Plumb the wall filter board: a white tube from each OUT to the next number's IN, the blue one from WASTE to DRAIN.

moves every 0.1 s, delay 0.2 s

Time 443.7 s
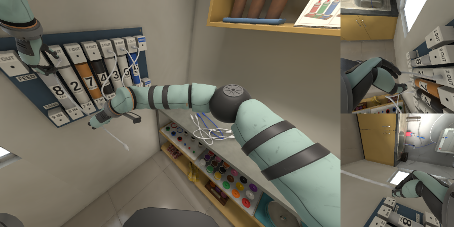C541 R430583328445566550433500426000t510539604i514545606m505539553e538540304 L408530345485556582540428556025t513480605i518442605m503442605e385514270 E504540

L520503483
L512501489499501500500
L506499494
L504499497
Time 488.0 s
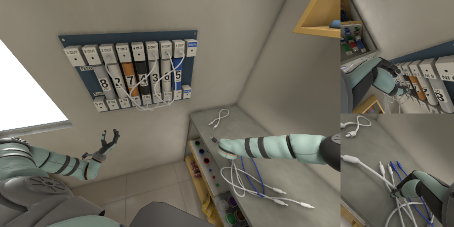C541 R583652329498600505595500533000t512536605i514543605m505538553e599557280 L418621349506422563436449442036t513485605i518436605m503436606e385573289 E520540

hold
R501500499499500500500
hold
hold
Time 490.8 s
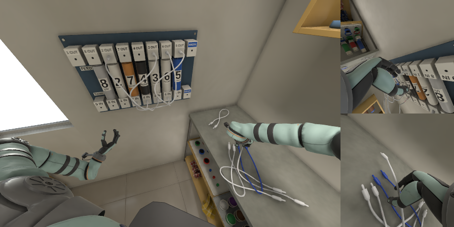C541 R601639339500600510600499506013t513521604i512558605m505537562e602551279 L418621349506422563436449442036t513485605i518436605m503436606e385573289 E520540

R535498518507507500500
R524498512505504500500
R514498507503502500500
R507499503
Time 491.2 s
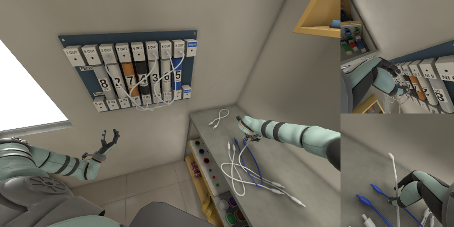C541 R618639349501598519600500494013t513521604i513557605m505537562e603557278 L418621349506422563436449442036t513485605i518436605m503436606e385573289 E520540

R503499500
R501499499501500500500
hold
hold
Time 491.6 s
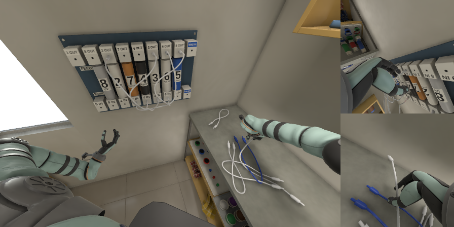C541 R621639351501598521600500493013t513521604i513557605m505537562e602559278 L418621349506422563436449442036t513485605i518436605m503436606e385573289 E520540

hold
Rt500505500i500495500
hold
Rt500505500i500495500
Rt500505500i501494500
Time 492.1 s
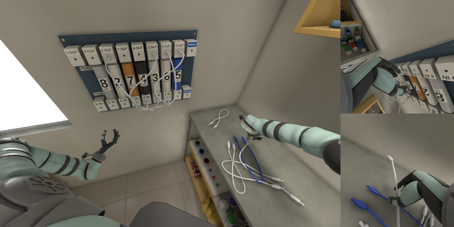C541 R620639351501598522600500493010t513523605i513555605m506537562e602559278 L418621349506422563436449442036t513485605i518436605m503436606e385573289 E520540

Rt500504500i501495500
Rt500504500i501494500
Rt500505500i501494500
Rt500505500i501494500
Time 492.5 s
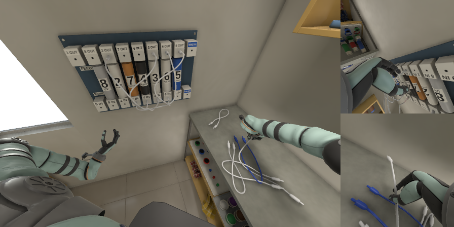C541 R620639351501598522600500493002t513528605i513549606m505537562e602559278 L418621349506422563436449442036t513485605i518436605m503436606e385573289 E520540

Rt500506499i501492498
Rt500507499i501491497
Rt500504499i500495499
Rt502514495i502488495m500500499
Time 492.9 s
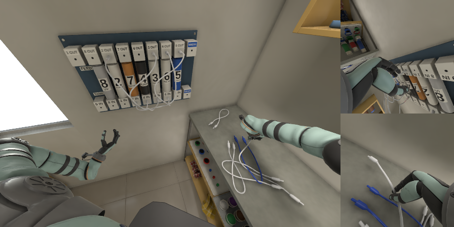C541 R620639351501598522600500493000t512530605i514544606m505537562e602559278 L418621349506422563436449442036t513485605i518436605m503436606e385573289 E520540

Rt503525490i504479489m500500497
Rt505530485i506473484
R498494495501501500500t505529487m500500497
R494487488502503499500t505527487m500500497
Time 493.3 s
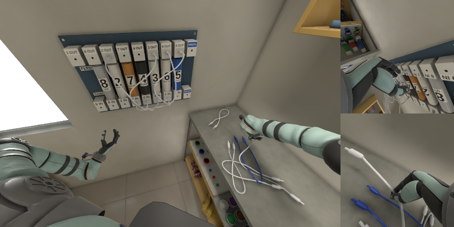C541 R620639351501598522600500493000t511534604i515539604m506537560e602559278 L418621349506422563436449442036t513485605i518436605m503436606e385573289 E520540

R491482483503504499500e513482492
R490480483503503500500m500500497
R490481483503504500500
R490481483503504500500m500500498
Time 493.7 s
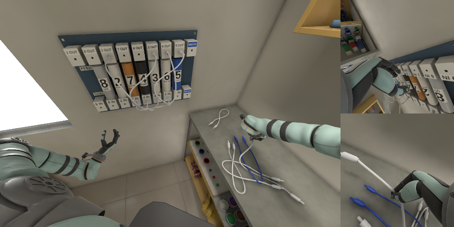C541 R617634346503597525599499489000t510534604i515539604m506537557e606553276 L418621349506422563436449442036t513485605i518436605m503436606e385573289 E520540

R490481483503504500500m500500498
R490481483503504500500m500500498
R490481483503503499500m500501498
R490482483503503499500
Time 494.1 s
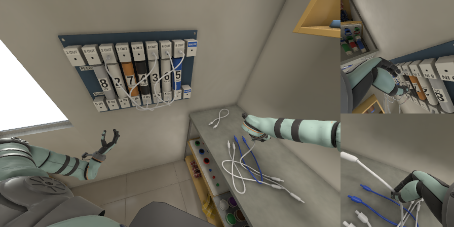C541 R613626339505595530599500483000t510534604i515539604m506537554e610545273 L418621349506422563436449442036t513485605i518436605m503436606e385573289 E520540

R490482483504503500500
R490482482504503500500
R490481482503503499500
R490481483503503499500
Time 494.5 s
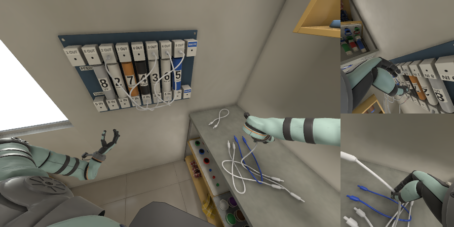C541 R608618332508593535598500479000t510534604i515539604m506538553e613538270 L418621349506422563436449442036t513485605i518436605m503436606e385573289 E520540

R491480485503503499500
R492479486503503499500
R493478488502502500500
R495477491502501500500
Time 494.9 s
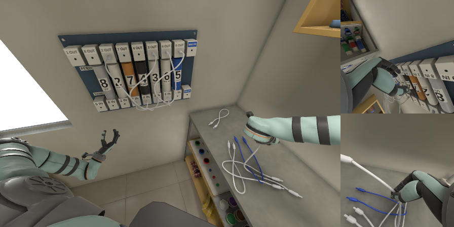C541 R604610326511591540597499475000t510534604i515539604m506538553e614531267 L418621349506422563436449442036t513485605i518436605m503436606e385573289 E520540

R496476493
R496475494501500499500
R497474495502500499500
R497474495
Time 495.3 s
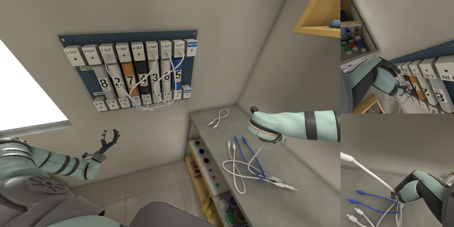C541 R601600322512590542596500474000t510534604i515539604m506538553e614524263 L418621349506422563436449442036t513485605i518436605m503436606e385573289 E520540

R497476495501500500500
R498478495501500500500
R498482496501500500500i505476485
R499489498
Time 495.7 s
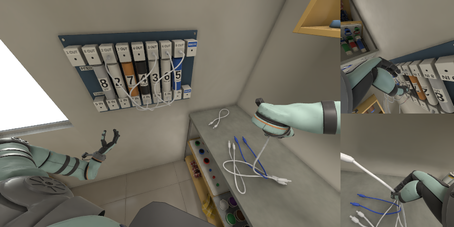C541 R600589321512589545597500474000t510534604i515539604m506538553e614517260 L418621349506422563436449442036t513485605i518436605m503436606e385573289 E520540

R500494498
hold
hold
R501498499
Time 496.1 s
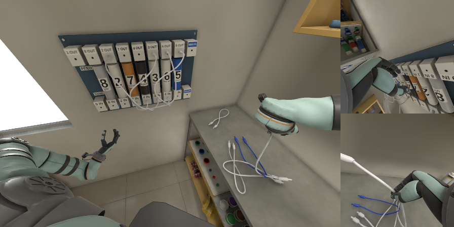C541 R599585320512588545597500474000t510534604i515539604m506538553e613514258 L418621349506422563436449442036t513485605i518436605m503436606e385573289 E520540

hold
hold
hold
R495490500
R489481501
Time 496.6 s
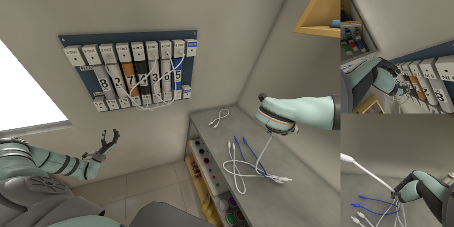C541 R599585320512588545596500474000t510534604i515539604m506538553e613514258 L418621349506422563436449442036t513485605i518436605m503436606e385573289 E520540

R487478501
R487478501
R487478502501500500500
R488478502
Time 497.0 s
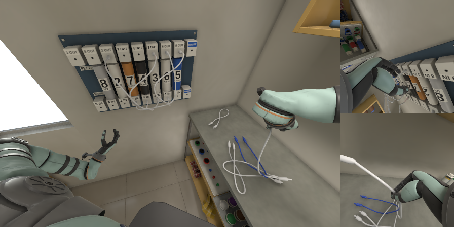C541 R595579321512588545596500474000t510534604i515539604m506538553e611510258 L418621349506422563436449442036t513485605i518436605m503436606e385573289 E520540

R489478502
R488479502
R488479502
R488479502e491493502
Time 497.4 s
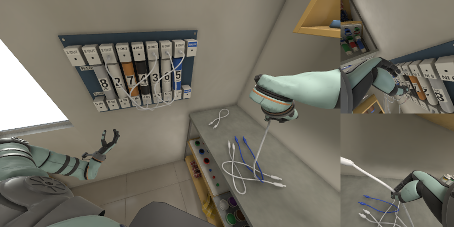C541 R589570323513588546596500474000t510534604i515539604m506538553e607505258 L418621349506422563436449442036t513485605i518436605m503436606e385573289 E520540

R489480502
R491483501
R494489500
R497493499
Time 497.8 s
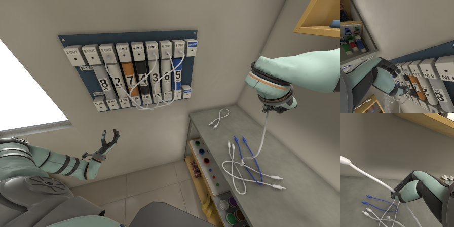C541 R584561324513588546596500474000t510534604i515539604m506538553e602501258 L418621349506422563436449442036t513485605i518436605m503436606e385573289 E520540

hold
R500498499
hold
R501498498
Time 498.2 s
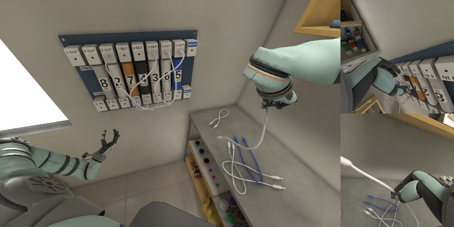C541 R582558325513588546596500474000t510534604i515539604m506538553e601500258 L418621349506422563436449442036t513485605i518436605m503436606e385573289 E520540

R501498498
hold
hold
hold
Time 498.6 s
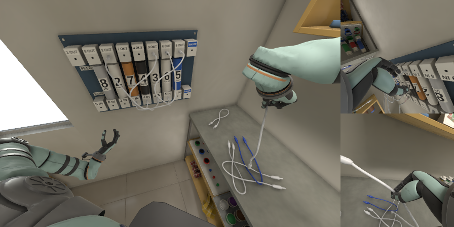C541 R582558325513588546596500474000t510534604i515539604m506538553e600500258 L418620349506422563436449442036t513485605i518436605m503436606e385573289 E520540

hold
hold
hold
hold
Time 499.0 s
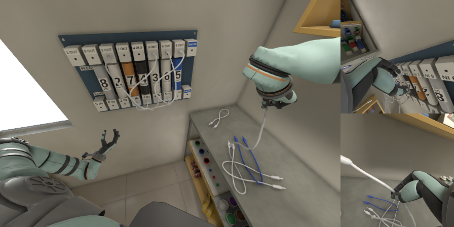C541 R582558325513588546596500474000t510534604i515539604m506538553e600500259 L418621349506422563436449442036t513485605i518436605m503436606e385573289 E520540

hold
hold
hold
hold
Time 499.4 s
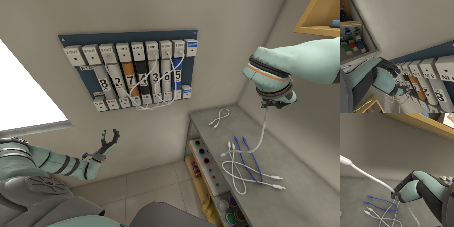C541 R582558325513588546596500474000t510534604i515539604m506538553e601500259 L418621349506422563436449442036t513485605i518436605m503436606e385573289 E520540

hold
hold
hold
hold
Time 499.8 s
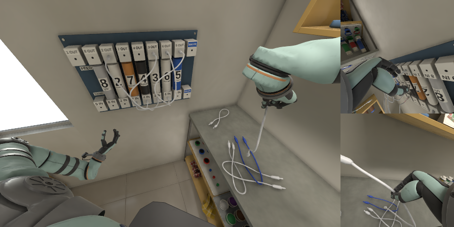C541 R582558325513588546596500474000t510534604i515539604m506538553e600500259 L418621349506422563436449442036t513485605i518436605m503436606e385573289 E520540

hold
hold
hold
hold
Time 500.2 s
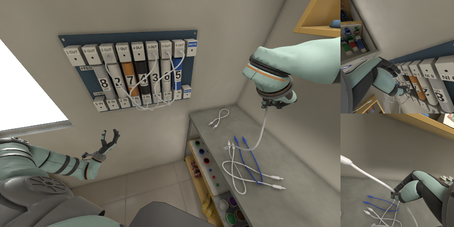C541 R582558325513588546596500474000t510534604i515539604m506538553e600500259 L418621349506422563436449442036t513485605i518436605m503436606e385573289 E520540

hold
hold
hold
hold
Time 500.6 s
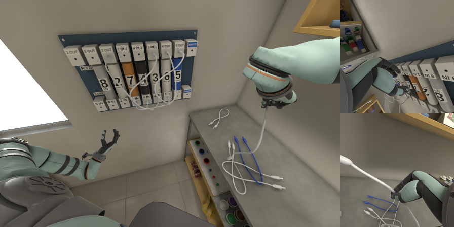C541 R582558325513588546596500474000t510534604i515539604m506538553e600500259 L418621349506422563436449442036t513485605i518436605m503436606e385573289 E520540

hold
hold
hold
hold
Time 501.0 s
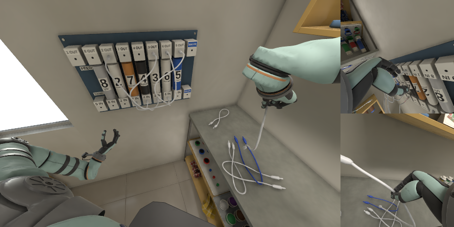C541 R582558325513588546596500474000t510534604i515539604m506538553e600500259 L418621349506422563436449442036t513485605i518436605m503436606e385573289 E520540

hold
hold
hold
hold
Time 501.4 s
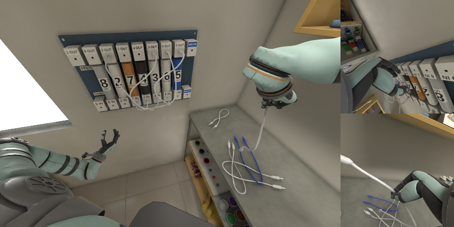C541 R582558325513588546596500474000t510534604i515539604m506538553e600500259 L418621349506422563436449442036t513485605i518436605m503436606e385573289 E520540

hold
hold
hold
hold
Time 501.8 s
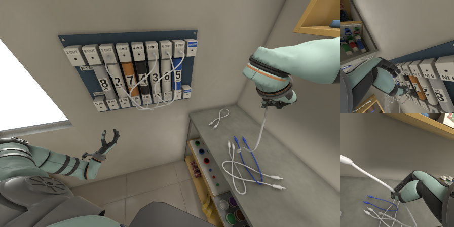C541 R582558325513588546596500474000t510534604i515539604m506538553e600500259 L418621349506422563436449442036t513485605i518436605m503436606e385573289 E520540

hold
hold
hold
hold
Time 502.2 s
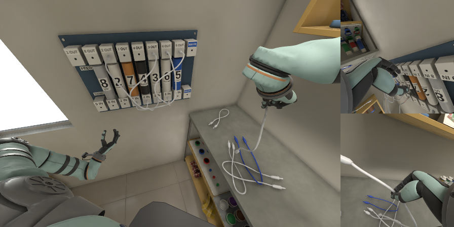C541 R582558325513588546596500474000t510534604i515539604m506538553e600500259 L418621349506422563436449442036t513485605i518436605m503436606e385573289 E520540

hold
hold
hold
hold
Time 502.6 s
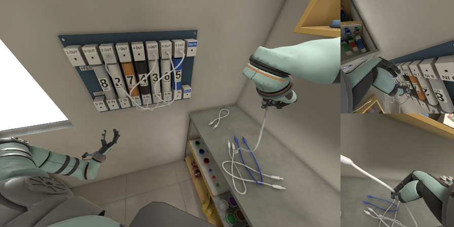C541 R582558325513588546596500474000t510534604i515539604m506538553e600500259 L418621349506422563436449442036t513485605i518436605m503436606e385573289 E520540

hold
hold
hold
hold
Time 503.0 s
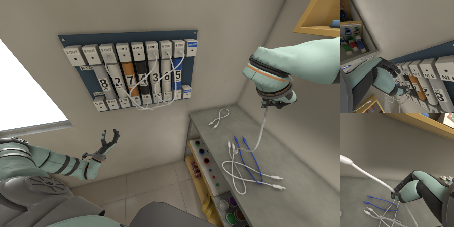C541 R582558325513588546596500474000t510534604i515539604m506538553e600500259 L418621349506422563436449442036t513485605i518436605m503436606e385573289 E520540

hold
hold
hold
hold
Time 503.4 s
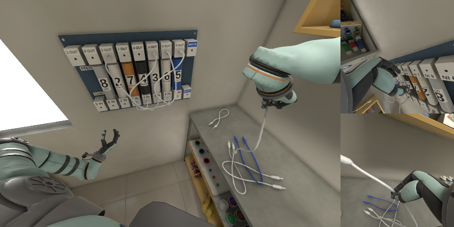C541 R582558325513588546596500474000t510534604i515539604m506538553e600500259 L418621349506422563436449442036t513485605i518436605m503436606e385573289 E520540

hold
hold
hold
R501498498
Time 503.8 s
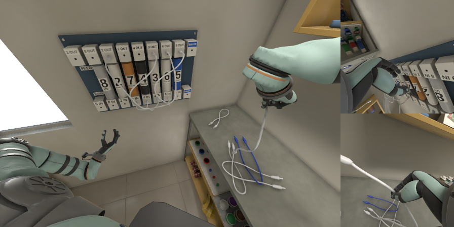C541 R582558325513588546596500474000t510534604i515539604m506538553e600500259 L418621349506422563436449442036t513485605i518436605m503436606e385573289 E520540

R502497497
R502495496
R503493495500499500500
R504490493
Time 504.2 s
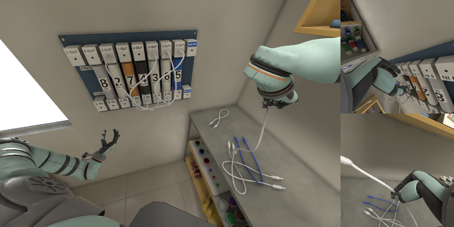C541 R582557324513588546596500474000t510534604i515539604m506538553e601499258 L418621349506422563436449442036t513485605i518436605m503436606e385573289 E520540

R505488492500499500500
R506487491500498500500
R507485490
R508483489500498500500
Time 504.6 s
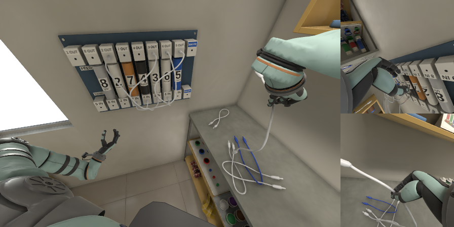C541 R583553322512588546597500476000t510534604i515539604m506538553e602498255 L418621349506422563436449442036t513485605i518436605m503436606e385573289 E520540

R508481487500498500500
R509479486500498500500
R509478486500497500500
R509479486500497500500
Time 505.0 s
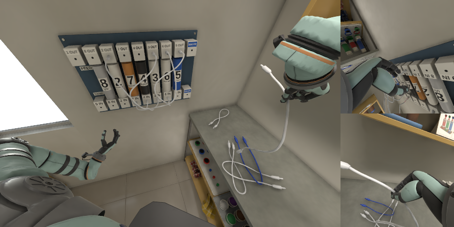C541 R587546317510588546598500479000t510534604i515539604m506538553e605495248 L418621349506422563436449442036t513485605i518436605m503436606e385573289 E520540

R509480487500498500500
R508482489500498500500
R507485490500498500500
R506487491500498500500
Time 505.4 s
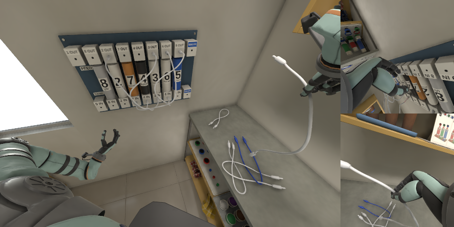C541 R590537312508588547599500483000t510534604i515539604m506538553e607492238 L418620349506422563436449442036t513485605i518436605m503436606e385573290 E520540

R505488492
R504490493
R503492494500499500500
R502494496
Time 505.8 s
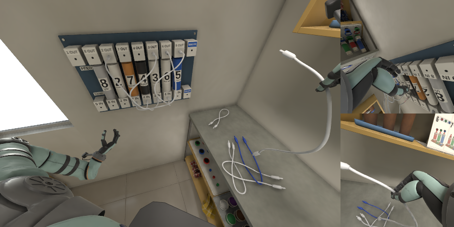C541 R592532309507588547599500485000t510534604i515539604m506538553e609492233 L418621349506422563436449442036t513485605i518436605m503436606e385573290 E520540

R502496497
hold
R501498498
hold
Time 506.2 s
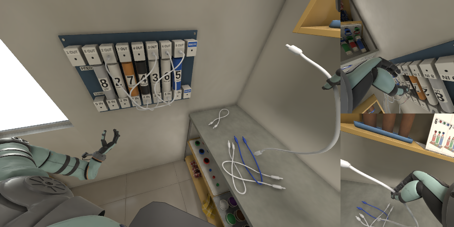C541 R593530308506588546599500486000t510534604i515539604m506538553e609491231 L418621349506422563436449442036t513485605i518436605m503436606e385573290 E520540

hold
hold
hold
hold
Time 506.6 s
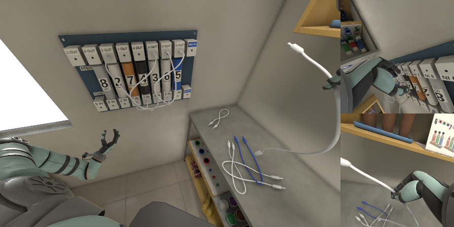C541 R593530308506588546599500486000t510534604i515538604m506538553e609491231 L418621349506422563436449442036t513485605i518436605m503436606e385573290 E520540

R501498497
hold
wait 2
L502498500
L507500503498501498500
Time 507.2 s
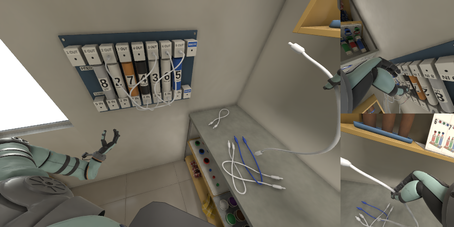C541 R593530308506588546599500486000t510534604i515538604m506538553e609491231 L418621349506422563436449442036t513485605i518436605m503436606e385573290 E520540

L517504510495503494500
L531507518491506490500
L546509524487509487500
L560510528483512485500e518513518
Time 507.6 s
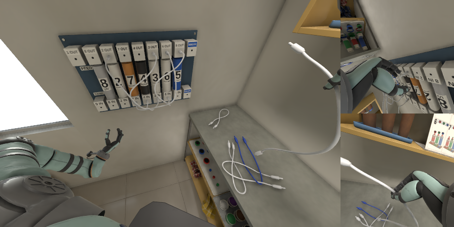C541 R593530308507588546599500486000t510534604i515538604m506538553e610491231 L424623353503425567431450447036t513485605i518436605m503436606e386574291 E520540

L577508529480516484500e522514520
L594504526478520484500e529513526
L609498520475524485500e536510530
L620490510474528488500e542506532
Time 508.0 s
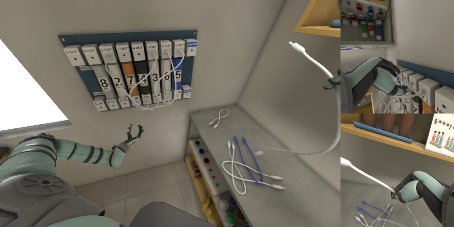C541 R593530308507588546599500486000t510534604i515538604m506538553e609491230 L453628366503445583412459476036t513485605i518436605m503436606e394580299 E520540

L627482495474531492500e547501533
L628474479475533497500e551496533
L623467463477535502500e554490531
L612463449479535507500e557485527
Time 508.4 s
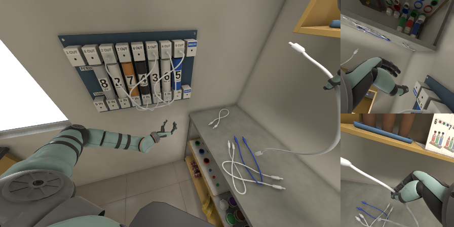C541 R593530308507588546599500486000t510534604i515538604m506538553e609491230 L508624369534476591407476528036t513485605i518436605m503436606e412584312 E520540

L597463438483533512500e558480523
L581464432487530515500e557477518
L563468429490527518500e554476513
L547471430494524519500e549477507
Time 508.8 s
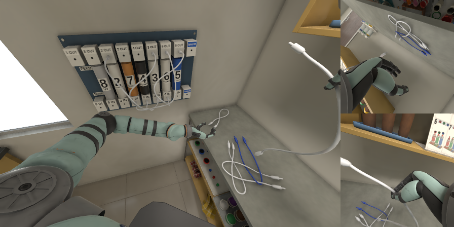C541 R593530308506588546599500486000t510534604i515538604m506538553e609491230 L555611346575507566436481574036t513485605i518436605m503436606e436579324 E520540

L533476437497519518500e543479503
L521481446499515517500e537481500
L512486457500512515500e530485498
L506489469501509511500e522488498
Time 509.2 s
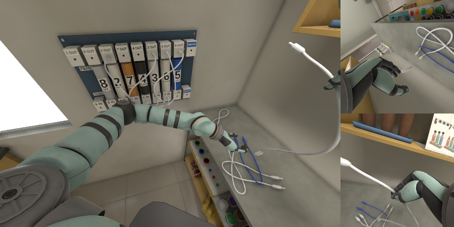C541 R593530308506588546599500486000t510534604i515538604m506538553e609491230 L575601318586534538469475592036t513485605i518436605m503436606e458568328 E520540

L502493480501505507500e515492498
L500496490500502504500e507496499
L499498496e503499499
Le500500500
